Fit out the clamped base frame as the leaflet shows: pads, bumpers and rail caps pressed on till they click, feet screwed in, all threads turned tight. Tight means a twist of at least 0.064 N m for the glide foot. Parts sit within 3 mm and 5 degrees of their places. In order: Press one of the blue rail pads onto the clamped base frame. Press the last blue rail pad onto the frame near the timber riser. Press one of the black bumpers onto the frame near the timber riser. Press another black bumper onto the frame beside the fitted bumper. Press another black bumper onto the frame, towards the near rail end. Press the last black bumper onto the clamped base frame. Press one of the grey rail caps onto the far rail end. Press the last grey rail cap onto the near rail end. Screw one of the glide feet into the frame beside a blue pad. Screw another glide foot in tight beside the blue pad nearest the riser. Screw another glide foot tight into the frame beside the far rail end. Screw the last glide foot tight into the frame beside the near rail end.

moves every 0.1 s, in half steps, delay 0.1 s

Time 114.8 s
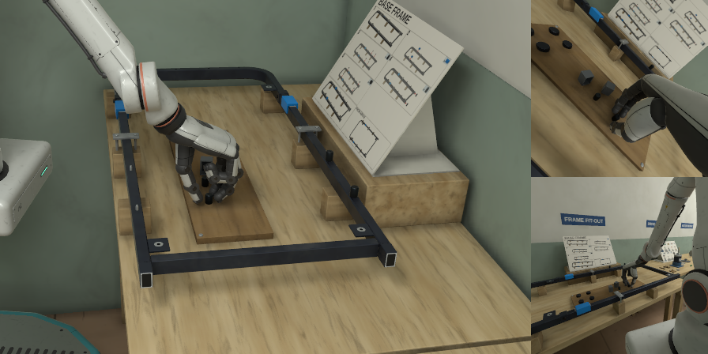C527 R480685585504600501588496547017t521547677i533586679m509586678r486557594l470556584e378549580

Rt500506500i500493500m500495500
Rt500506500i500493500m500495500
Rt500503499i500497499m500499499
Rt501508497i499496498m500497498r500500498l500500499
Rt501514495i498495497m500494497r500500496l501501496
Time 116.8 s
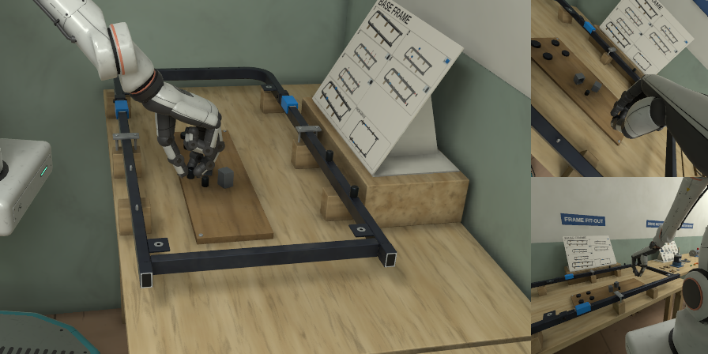C527 R470663570505600501588495547003t522554676i534577678m508580678r486560580l469559572e359547585

R449470419
R447474419
R449484421
R455498429
R466512446
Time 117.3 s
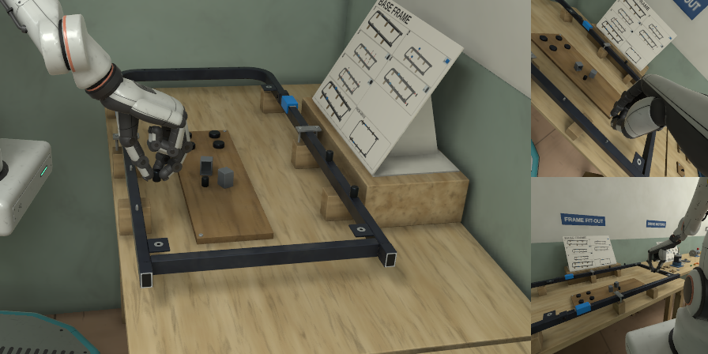C527 R456655549505600502588495546003t522554676i534577678m508580678r486560580l469559572e355547587

R480522469
R493522488
R498514496
hold
hold
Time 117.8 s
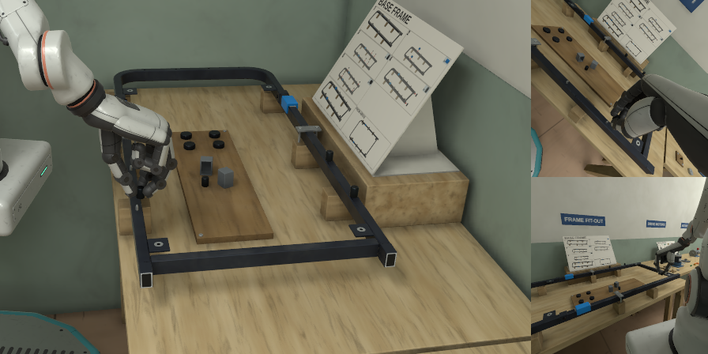C527 R452659541504600502588496547003t522554676i534577678m508580678r486560580l469559572e358547584

R500500502
hold
hold
hold
R492506503
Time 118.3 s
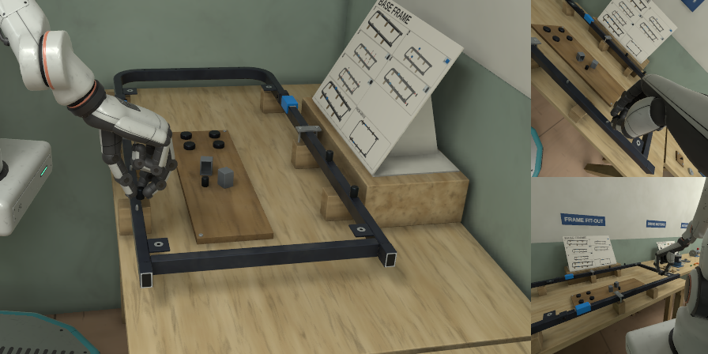C527 R452659541504600501588496547003t522554676i534577678m508580678r486560580l469559572e358547584

R488514507
R490516507
R494514504
R496512502
R498512500
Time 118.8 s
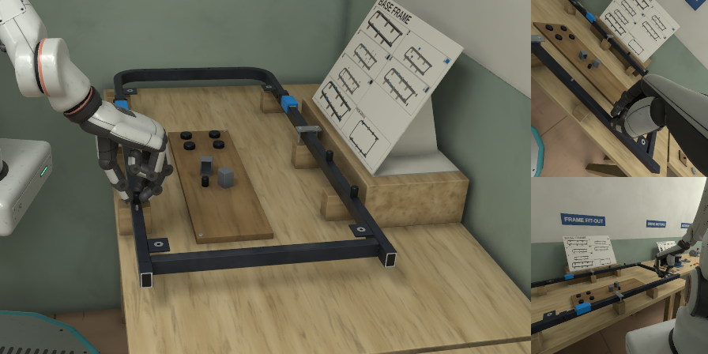C527 R450663542504600501588496547004t522554676i534577678m508580678r486560580l469559572e358547584

R498512500
R498510500
R498506500
hold
hold
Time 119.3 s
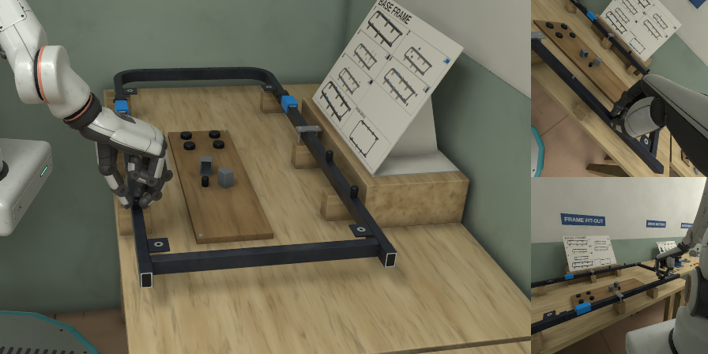C527 R450665542504600501588496547003t522554676i534577678m508581678r486560580l469559572e359547583

Rt500511496i499494498m500494497
Rt500504499i500498499m500498499
Rt500499500i500501500m500501500
Rt500499500m500501500
R500500500t500498500i499502500m500501500
R500500500t500498500i499502500m500502500
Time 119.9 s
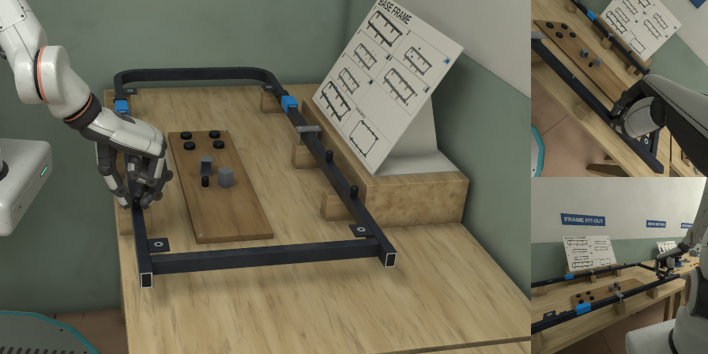C527 R449665542504600501588496547007t522552677i534579678m508582678r486560580l469559572e359547583

Rt500495500i500507500m500505500r500499502l500499502
Ri500508500m500506500r500496504
Ri500505500m500503500r500498508l501497507
Rm500499500r500499506l501498505
Ri500499500r500500504l501497505
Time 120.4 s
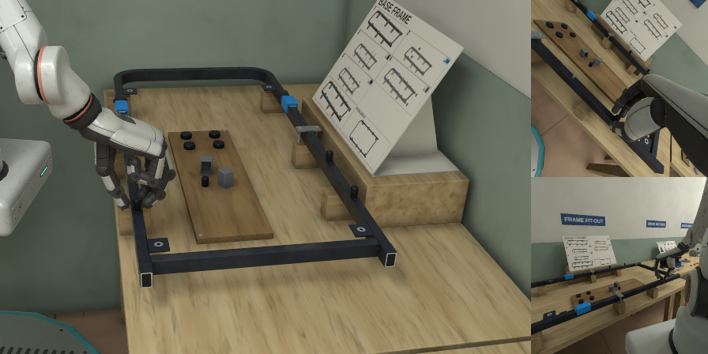C527 R449666542504600501588496547019t521547677i533587678m508588678r486557584l469557575e359547583

Rr500500503l501498504
R500496500r500500503
R500484498r500500503l501500502
R502472498r500500503l500501502
R510474503r500500503
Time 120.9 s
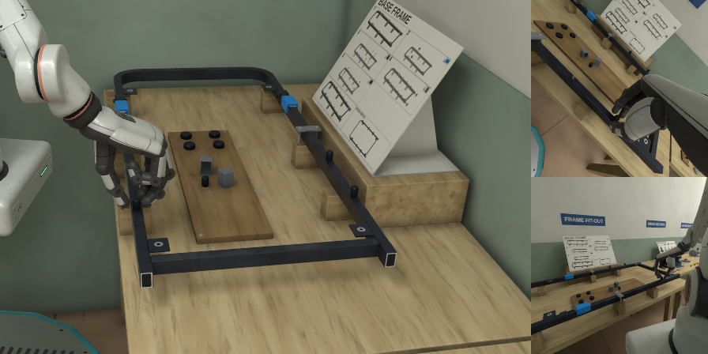C527 R449664542504600501588496547018t522547677i533586678m508586678r486557591l470554582e359547584

R521484511l500501502
R523498511
R519506509
R508506505
R502502502
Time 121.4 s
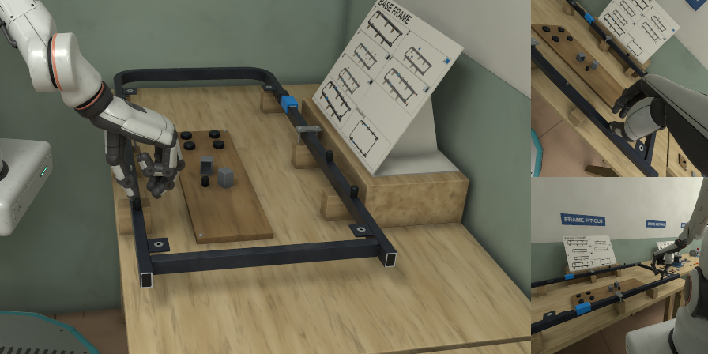C527 R454661544503600501588497547018t521547677i533586678m508586678r486557594l470556585e359547584

hold
hold
R500512500
R500522500
R498532500t500502500
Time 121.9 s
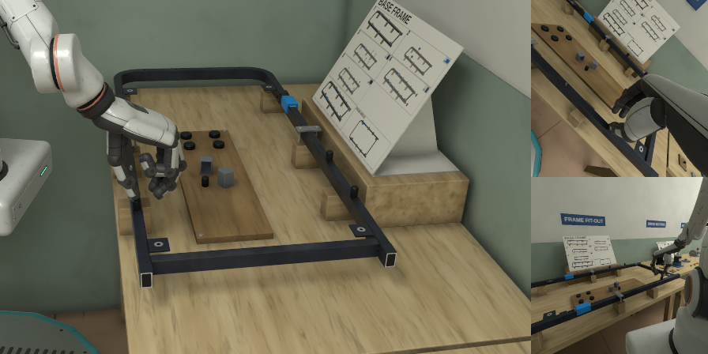C527 R454662544503600501588497547020t521545677i533586678m508586678r486557594l470556585e359547584

R498538502t500503500
R500532504t500503500
hold
hold
R502514504
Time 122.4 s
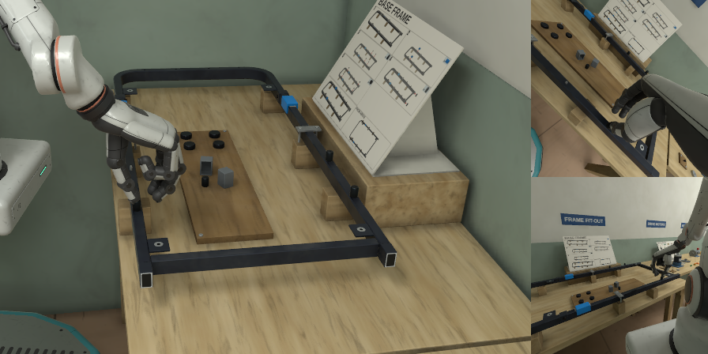C527 R454663543502600500589498546018t521547676i533586678m508586678r486557594l470556585e360547583

R500496504
R490488497
R477488489t501502500
R475498488t501500500
R481514491t500499500
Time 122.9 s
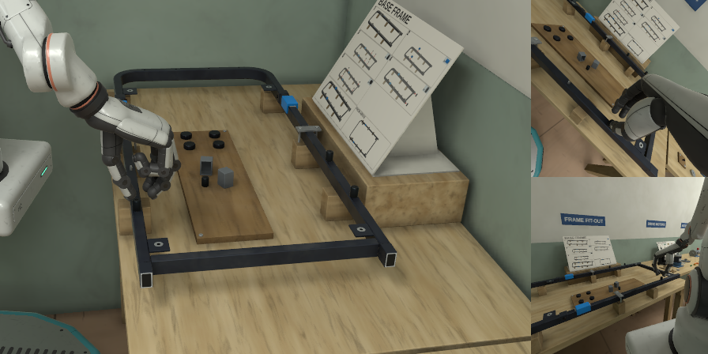C527 R451661542504600501588496547016t521548677i533586678m508586678r486557594l470556585e358547585

R490524495
R496526498t500499500
R500516500
hold
hold
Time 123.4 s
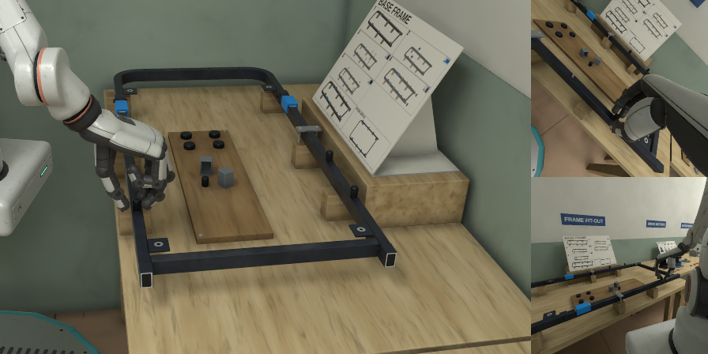C527 R450666541504600501588496547018t521547677i533586678m508586678r486557594l470556585e360547583

hold
Rt500505500i500494500m501495500
hold
Rt500505500i500498500m500494500
Rt500505500i500500499m500499499
Rt500504500m500500499
